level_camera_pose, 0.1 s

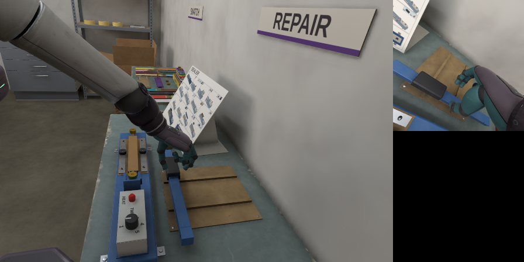R -27 393 552, 0 100 0, 97 0 23, 42, tips 15 18 124, 24 75 125, 6 76 126, -10 40 66, -22 39 60. Base. Camera 511, 4 45 89, 100 -8 0
R493598388500600500597500523042t500500500i500500500m500500500r500500500l500500500 B500500500

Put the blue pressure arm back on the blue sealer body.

R493602388500600500597500523042m500499499
